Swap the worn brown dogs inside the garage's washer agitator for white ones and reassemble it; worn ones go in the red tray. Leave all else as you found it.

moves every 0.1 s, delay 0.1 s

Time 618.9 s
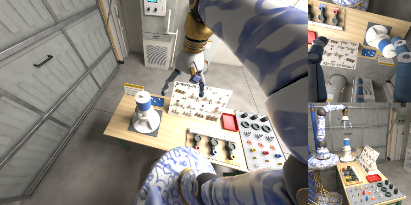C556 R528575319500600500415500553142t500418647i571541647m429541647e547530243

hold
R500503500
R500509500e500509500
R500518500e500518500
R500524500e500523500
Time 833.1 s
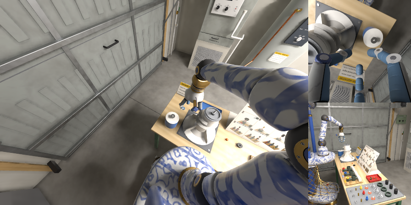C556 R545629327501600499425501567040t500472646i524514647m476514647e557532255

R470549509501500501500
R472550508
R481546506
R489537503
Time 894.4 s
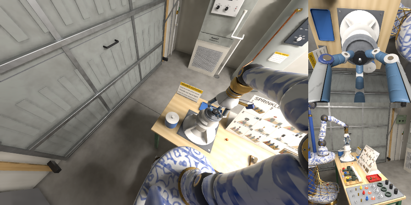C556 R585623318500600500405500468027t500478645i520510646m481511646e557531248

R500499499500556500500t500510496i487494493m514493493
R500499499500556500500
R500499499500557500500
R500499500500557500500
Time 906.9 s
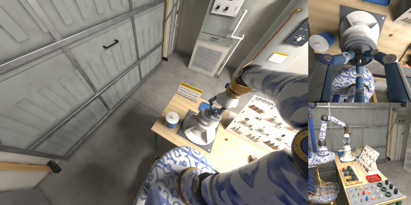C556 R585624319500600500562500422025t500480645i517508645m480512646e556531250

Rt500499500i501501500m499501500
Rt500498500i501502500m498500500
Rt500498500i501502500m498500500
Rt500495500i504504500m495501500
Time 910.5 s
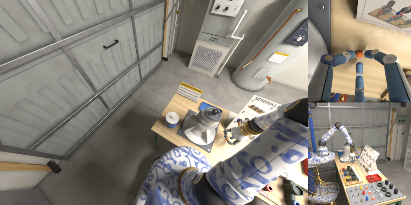C556 R631685298500600500566500425025t500479647i518510647m482510646e594554274

R500508499
hold
hold
Rt500503500i498499500m502499500
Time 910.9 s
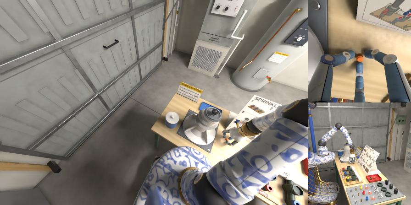C556 R631687298500600501566501425026t500479647i518510647m482510646e596556275

Rt500505500i496498500m504498500
Rt500505500
Rt500505500i496498500m504498500
Rt500505500i496498500m504498500
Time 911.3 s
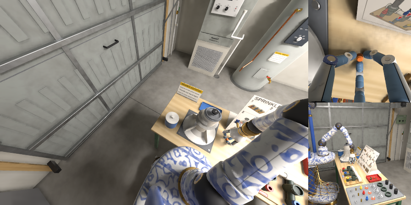C556 R631687298500600501566501425017t500485647i515509647m485508647e595556275

Rt500505500i496498500m504498500
Rt500503500i495497500m505497500
Rt500503498i496497498m504498498
Rt500505496i493496495m507495495
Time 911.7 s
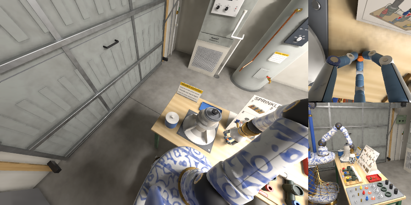C556 R631687298500600501566501425012t500487647i513507648m487507648e595556275

Rm507496495
Rt500505497
Rt500505498m506497497
Ri494497497
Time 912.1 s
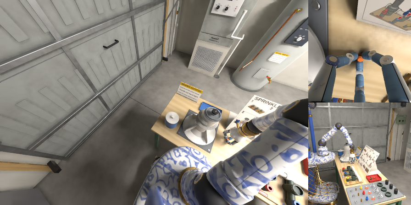C556 R631687298500600501566501425011t500487646i513507646m488507646e595556275

hold
hold
R500488500
R499475501499499499500
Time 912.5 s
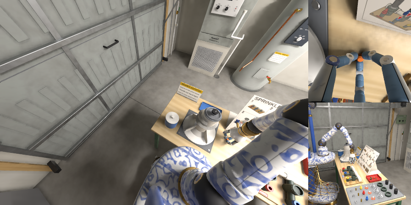C556 R631685298500600501566501425011t500487646i513507646m488507646e594555274

R496461502499496499500
R492452504500494500500
R488447505500494501500
R486446506499494500500
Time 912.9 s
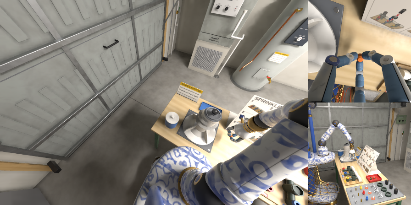C556 R628667300500600501571500430011t500487646i513507646m488507646e584544268

R486446507499494500500e472478476
R485446507500493500500
R484447507500493501500
R481448508499493501500
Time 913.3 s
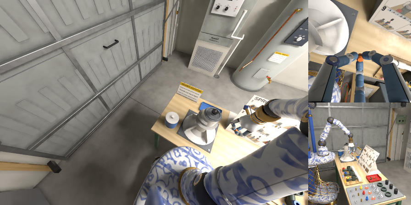C556 R622645303501600501578500437011t500487646i513507646m488507646e572536258

R479448509499494501500
R478449510499494500500
R474451512500494500500
R470454514500494501500
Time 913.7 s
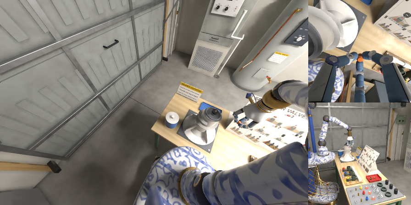C556 R612624306501600500583499444011t500487646i513507646m488507646e562532250

R465460516500493501500
R461468518499493501500
R456481520499494501500
R455494520500494501500
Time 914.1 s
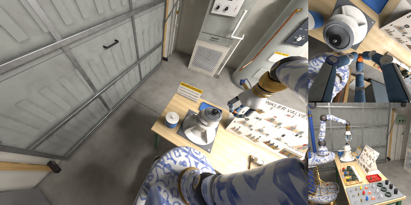C556 R599611312501600500587499451011t500487646i513507646m488507646e557530246

R463508517500495501500
R474515512500496500500
R487512506
hold
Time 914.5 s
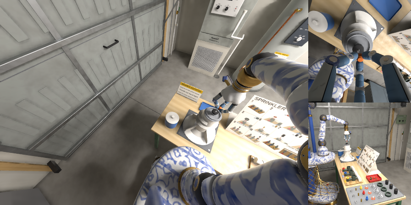C556 R585614318501600500590499457011t500487646i513507646m488507646e554530246

R500501500
hold
hold
R501504500
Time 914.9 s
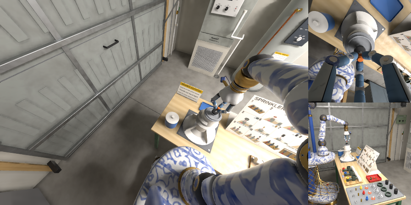C556 R585615318501600500590499457011t500487646i513507646m488507646e555530246

R501508500500499501500
R501507500
hold
hold
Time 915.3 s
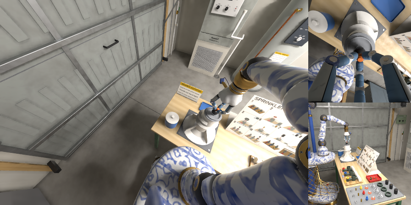C556 R585617318500600500591500458011t500487646i513507646m488507646e555531247

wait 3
R499501500
R499503500
R499504500
R500505500
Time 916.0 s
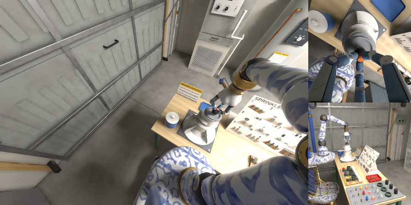C556 R585618318500600500591500458011t500487646i513507646m488507646e555531248

R500505500i494497498m506496497
hold
hold
hold
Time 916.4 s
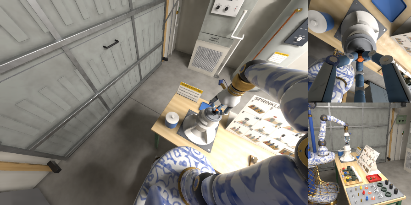C556 R585619318500600500591500458011t500487646i513507646m488507646e555531248

Rt500504499i495498498m505497498
Rt500501499i498499499m502499499
Rt500499500i501500500m499500500
Rt500498500i501501500m499501500
Rt500498500i502501500m498501500
Rt500497500i502501500m498501500
Ri502501500
Rt500497500
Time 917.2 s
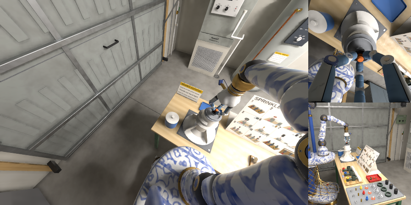C556 R585619318500600500591500458017t500484646i515509647m485508646e555531248

hold
R500496500
R500491500
R500489500
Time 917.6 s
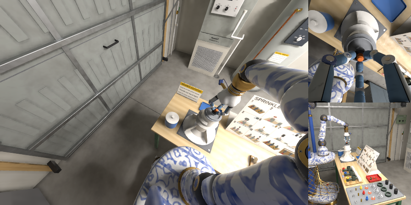C556 R584618318500600500591500458020t500482646i516509647m485509647e555531247

R501491500
R501495500
R500498500
hold
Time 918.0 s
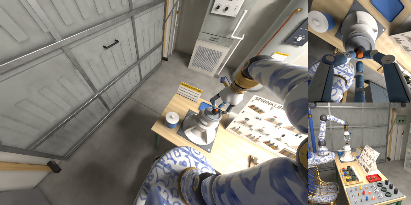C556 R585615318500600500591500458020t500482646i516509647m485509647e555530247

Rt500502500i497499500m502499500
Rt500504500i495498500m504498500
Rt500504500i495497500
Rt500504500i495497500m504498500
Rt500504500i495497500m505497500
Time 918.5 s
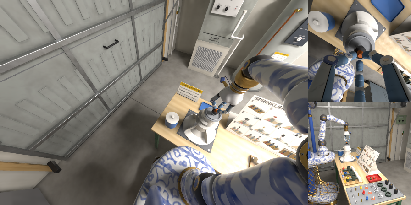C556 R585615318500600500591500458012t500485646i512507647m488507647e555530247

Rt500504500i495497500
Rt500504500i495497500m505497500
Rt500504500i495497499m505497499
Rt500504500
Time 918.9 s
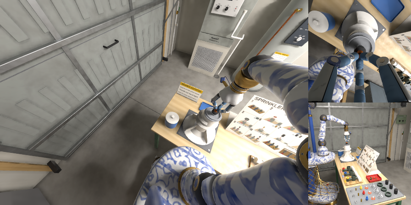C556 R585615318500600500591500458002t500490646i507504647m492504647e555530247

Rt500505500i497498499m504498499
Rt500502499i497498498
R500503500t500504498i493496497m506497497
R500506500m507496496
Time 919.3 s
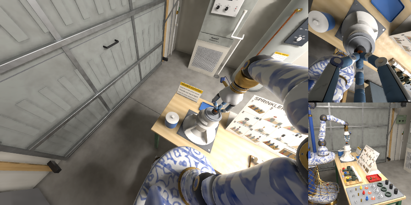C556 R585615318500600500591500458000t500492647i507504648m493504648e555530247

R500507500
R500509500t500504498
R499510500m507497497
R499509500
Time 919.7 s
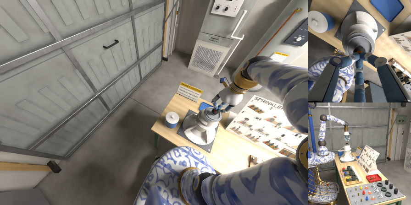C556 R585616319500600500591500458000t500492647i507503647m493503647e555530247

Rt500506497i489494494m510495495
hold
R498507500
R498503500t500506497
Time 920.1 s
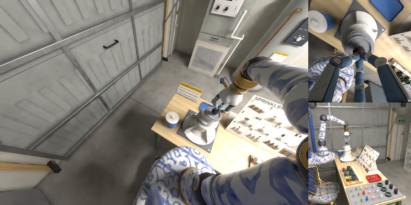C556 R585616319500600500591500458000t500492647i507503648m493503647e555531247

R498499500i490495495
R499498500t500502498i495497496m506498496
Rt500494499i503502498m497502498
Rt500490500i509505499m491505499
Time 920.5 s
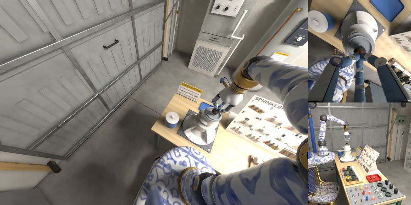C556 R585616318500600500591500458000t500492646i506503647m494504647e555530247

Rt500490501i509506500m491506500
hold
hold
Rt500499500i502501500
